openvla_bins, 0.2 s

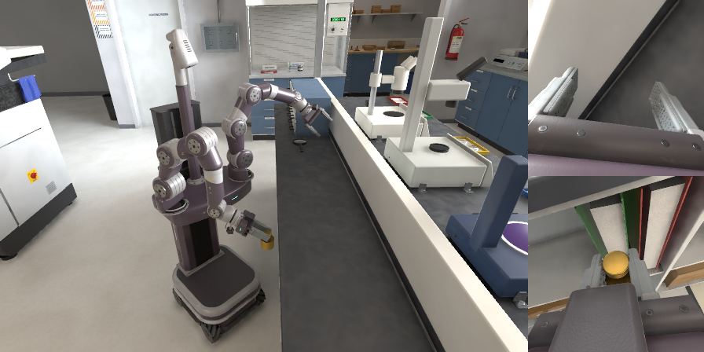R 12 231 1171, 87 48 11, -15 47 -87, 33. L 316 -261 1563, 74 61 30, -62 78 -3, 94. Camera 1536, -2 -88 -48

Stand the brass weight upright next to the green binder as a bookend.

131 159 152 128 126 127 63 128 128 128 128 128 128 255
